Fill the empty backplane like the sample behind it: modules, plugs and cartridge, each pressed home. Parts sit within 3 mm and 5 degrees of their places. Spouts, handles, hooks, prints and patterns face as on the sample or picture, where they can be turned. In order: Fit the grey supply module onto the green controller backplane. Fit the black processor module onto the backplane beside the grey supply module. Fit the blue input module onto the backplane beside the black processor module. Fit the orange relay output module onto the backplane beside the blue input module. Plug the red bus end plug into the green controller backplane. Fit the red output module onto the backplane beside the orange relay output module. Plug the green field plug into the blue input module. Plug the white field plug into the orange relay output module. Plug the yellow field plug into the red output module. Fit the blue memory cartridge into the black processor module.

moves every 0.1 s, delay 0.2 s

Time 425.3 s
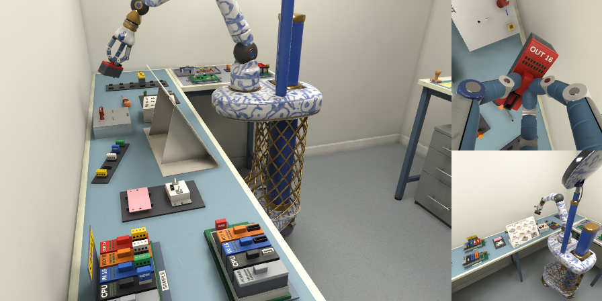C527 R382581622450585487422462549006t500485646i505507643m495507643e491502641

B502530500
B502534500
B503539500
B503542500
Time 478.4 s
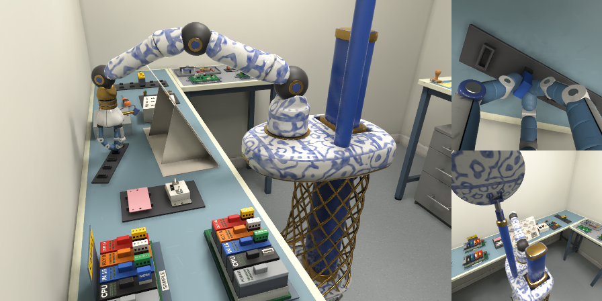C527 R403635527500600503500503400006t500486646i504508643m494507642e478542519

R506454494500499502500
R510447490500500504500e523466492
R514444484500499506500t500525485i479482480m520485483e531461489
R521447476499498507500t500528482i476480476m523483479e538458490
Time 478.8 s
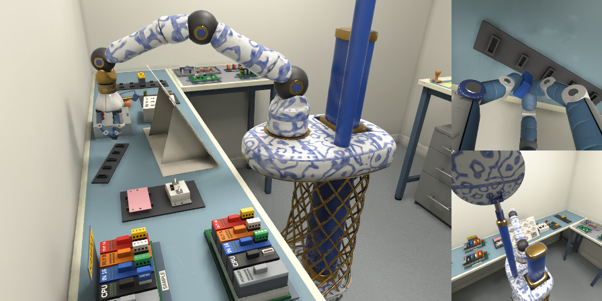C527 R405619525497600503501503400006t500486646i504508643m493507642e483534519

R526452471498498508500t500530480i473479472m526481476
R530458465498498510500t500531478i472478470m527481473
R534465461497498510500
R537472458496498510500t500528482i475480475m525482478
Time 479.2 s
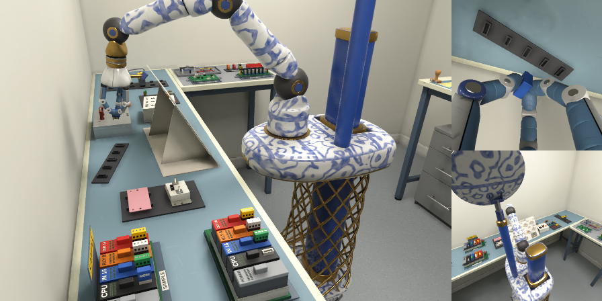C527 R414596514484599501503502400006t500486646i503508643m493507642e500515515

R539478456495497510500t500531479i472478470m527480474
R539484454495497508500t500526483i477480477m523483480
R540489453494497506500t500523487i481483482m518486485
R540493453494496505500
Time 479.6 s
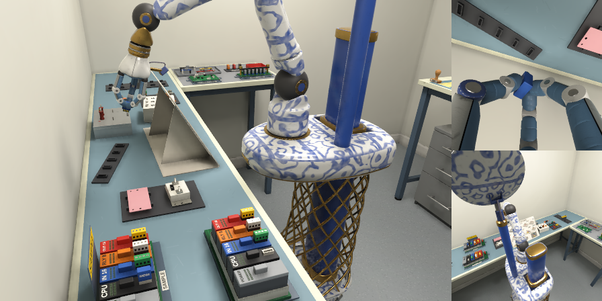C527 R430585495468595494507496400006t500486646i503508643m494508642e523501515

R540495453493496503500
R540498452493496501500
R539501453494496500500t500525485i479482480m520485483
R539503453495496499500t500528482i476480476m523483479
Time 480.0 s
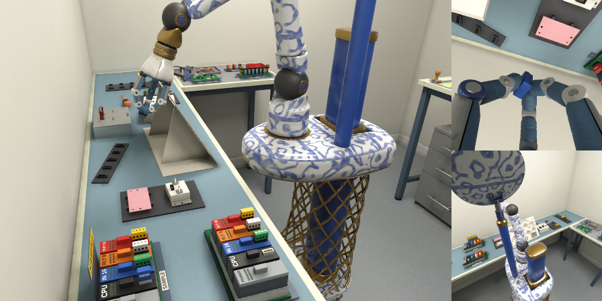C527 R447582473462591483513488402006t500486646i504508643m493507642e538496518

R540505453495496497500t500527483i477481477m523483480
R539507452496496496500t500524486i480482481m519485484
R539508452497496495500t500526484i478481479m522484482
R538510453498496494500t500529481i475480474m525482477
